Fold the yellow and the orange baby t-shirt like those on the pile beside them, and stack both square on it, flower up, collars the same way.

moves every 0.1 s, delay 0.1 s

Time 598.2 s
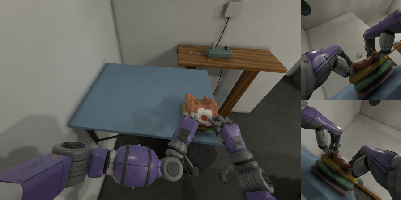C547 R569619325483546587485411544004t516533625i522553626m503552627r487548621e573605201 L548617327537546581474589462003t515466625i521447626m504448627r487453622e451596278 E508548

R499498494m502483491 L499499495
R500496495 L500498495
R500495496 L500496495
R500494496 L500495496
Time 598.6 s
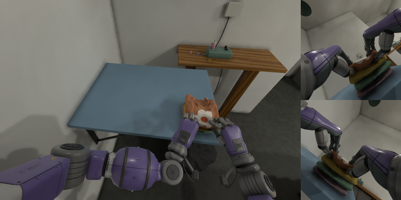C547 R569618322483546587485411544004t516533625i522553626m504552627r487548621e574604199 L548617325537546581474589462003t515466625i521447626m504448627r487453622e451596277 E508548

R499494497r500499500 L499496497
R499495497 L499496497
R499496498 L500496497
R500497498 L500497498
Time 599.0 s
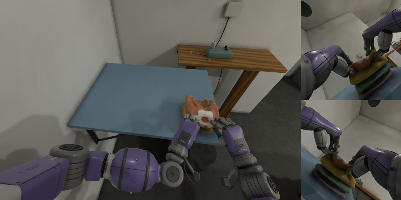C547 R568616321483546587485411544004t516533625i522553626m505552627r487547622e575604197 L548615324537546581474589462003t515466625i521447626m504448627r487453622e450596277 E508548

R500498499 L500498499
hold
hold
hold
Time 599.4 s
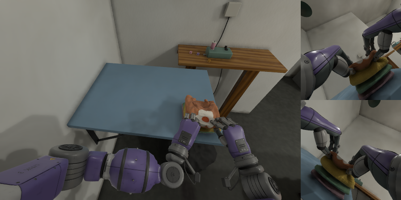C547 R568615321483546587485411544004t516533625i522553626m505552627r487547622e575604197 L548614323537546581474589462003t515466625i521447626m504448627r487453622e450596277 E508548

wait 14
R501500501 L500500501499500500500
R501501503 L500501503
R501501504 L500501504
R500501504 L501501504
R500501504499500500500 L501501504499500500500
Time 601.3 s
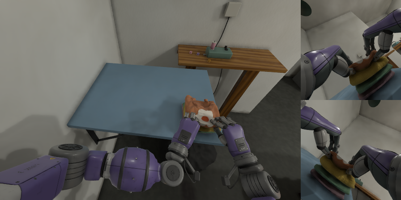C547 R568616322483546587485411544004t516533625i522553626m505552627r487547622e575604198 L548615325537546581474588461003t515466625i521447626m504448627r487453622e450596277 E508548

R501502504 L501501504
R501501504 L500501504
R500501504 L500501504
R500501503 L500501503
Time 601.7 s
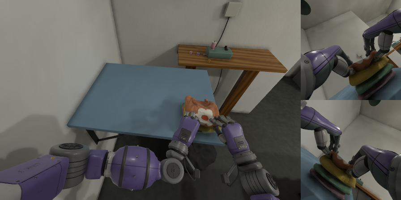C547 R568616324483547587485412545004t516533625i522553626m505552627r487547622e576604200 L548615326537547580474588460003t515466625i521447626m504448627r487453622e450596277 E508548

Le501497504
hold
hold
hold
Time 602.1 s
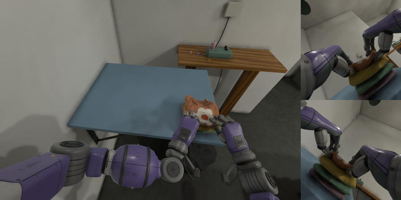C547 R569616324483547587485412545004t516533625i522553626m505552627r487547622e576604200 L548615327537547580474588460003t515466625i521447626m504448627r487453622e451595278 E508548

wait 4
Rt505545475r500501500 Lt506454475i497528486
Rt503531486i498484493m500494495r499508501 Lt503469486i499515493m501507495r499492501
Rt500504497i499507499m499512498r499521502 L500500501t501496497i500492499m500486500r499478502
Rt498485499i498522499m499526500r499527500 Lt499515499i499479500m500480498r500475501
Rt498481500i495520499m500522499r500521500 Lt499520500i499477499m500482498r500479499
Rt498479500i496521497m500515499r502512498 Lt499522500i498480498m500484498r501489498
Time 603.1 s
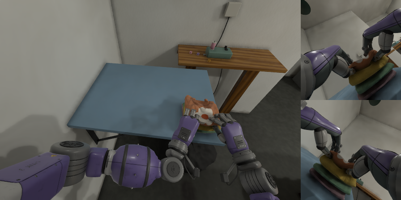C547 R569616324483547587485412545024t516528624i522566626m504569626r486570623e576604200 L548615327537547580474588460022t515471624i522434626m504433626r487431623e451595278 E508548

Rt500491500i499508499m500504499 Lt500509500i499492499m500493499r501494499
Rt500498500i500503500 Lt500501500i499499500m500497500
R501500501499500500500t500501501i501498501m500499500 L500500500499500500500r500499500
R501499501498500500500 L500499500
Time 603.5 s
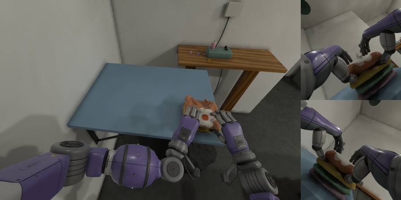C547 R569616324483547587485412545047t515516624i521578625m504578625r488577621e576604200 L548615327537547580474588460047t515484624i521422625m504423625r488423622e451595278 E508548

R500498501498500500500 L500498501498500500500
R500497501498500500500 L500497502497500501500
R500497502497500500500 L500496502497500501500
R500496502497500500500 L500497502497500500500
